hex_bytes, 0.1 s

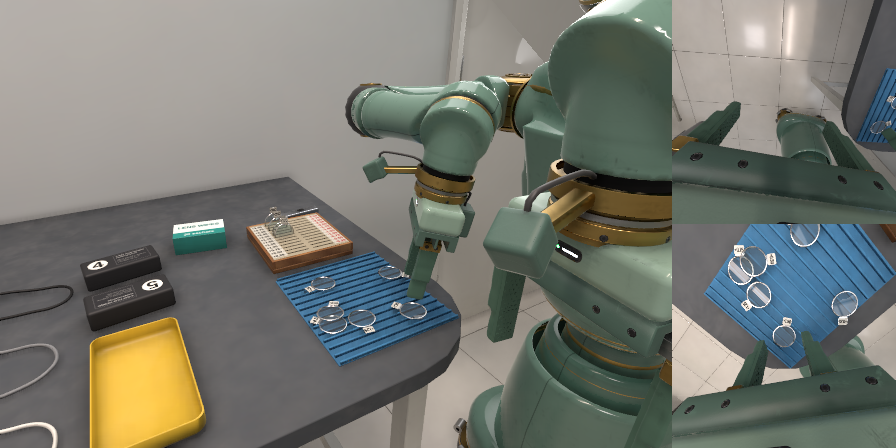R 104 299 471, -17 98 0, 9 1 100, 46. L 157 222 218, 0 100 0, -33 0 94, 110. Camera 358, 0 42 91, 100 1 0

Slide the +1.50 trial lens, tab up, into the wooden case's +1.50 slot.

8408127FA82462894394F800800800800800800000
